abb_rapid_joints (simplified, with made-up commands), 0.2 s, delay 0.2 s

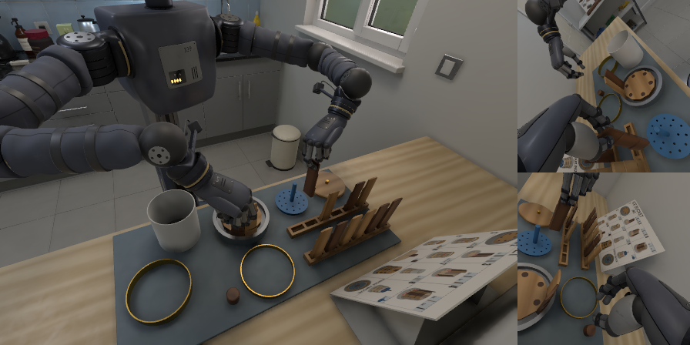R joints 81 56 -82 107 77 -56 14, 551 -182 1102, 0 0 -100, 77 64 0, 18, tips 15 31 125, 24 63 125, 7 63 125, -10 40 66, -21 39 60. L joints 79 38 -76 84 108 -68 -61, 569 98 1111, 15 -4 -99, 17 99 -1, 3, tips 15 -37 124, 24 -54 126, 6 -55 126, -10 -43 56, -22 -41 51. Torso joints 818. Base. Camera 802 -388 1530, -50 55 -67, 72 70 5
T_ROB_R: MoveAbsJ [80.8,56.0,-82.1,107.3,76.9,-55.6,13.6], v10, fine, tool0;
T_ROB_R: g_MoveTo 17.7;
T_ROB_R: Set_thumb [14.5,30.5,124.6];
T_ROB_R: Set_index [23.5,63.1,125.5];
T_ROB_R: Set_middle [6.6,63.3,125.5];
T_ROB_R: Set_ring [-9.6,40.1,65.9];
T_ROB_R: Set_little [-21.0,39.1,59.7];
T_ROB_L: MoveAbsJ [79.4,37.5,-76.0,84.4,107.9,-68.4,-61.0], v10, fine, tool0;
T_ROB_L: g_MoveTo 2.7;
T_ROB_L: Set_thumb [15.4,-36.7,123.9];
T_ROB_L: Set_index [24.2,-54.3,125.6];
T_ROB_L: Set_middle [6.3,-54.5,125.8];
T_ROB_L: Set_ring [-9.9,-42.9,55.8];
T_ROB_L: Set_little [-21.7,-41.2,50.8];
Set_torso [818.1];
Set_base [0.0,0.0,0.0];

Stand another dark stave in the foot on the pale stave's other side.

T_ROB_R: MoveAbsJ [80.7,56.1,-82.1,107.3,76.9,-55.5,13.6], v10, fine, tool0;
T_ROB_R: g_MoveTo 17.6;
T_ROB_R: Set_thumb [14.6,30.8,124.6];
T_ROB_R: Set_index [23.5,62.4,125.5];
T_ROB_R: Set_middle [6.6,63.4,125.5];
T_ROB_R: Set_little [-21.1,39.4,59.3];
T_ROB_L: MoveAbsJ [80.5,18.8,-76.2,62.8,115.5,-87.8,-93.7], v500, fine, tool0;
T_ROB_L: g_MoveTo 0.0;
T_ROB_L: Set_thumb [16.6,-45.5,120.9];
T_ROB_L: Set_index [22.8,-49.3,124.1];
T_ROB_L: Set_middle [5.9,-49.8,123.7];
T_ROB_L: Set_ring [-10.1,-43.2,55.7];
T_ROB_L: Set_little [-20.9,-40.4,51.2];
Set_base [0.1,0.0,0.0];
